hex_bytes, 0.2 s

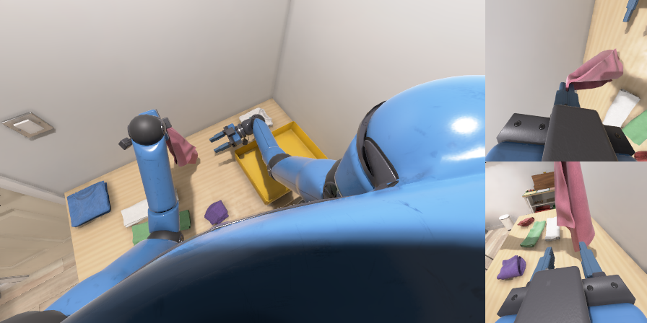R -131 743 457, -89 27 -38, -40 -4 92, 50. L -295 527 405, -29 73 62, 31 69 -66, 3. Base. Camera 931, 0 89 45, 100 0 0

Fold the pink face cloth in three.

80080080080080080076F800800800800800800F28800800800
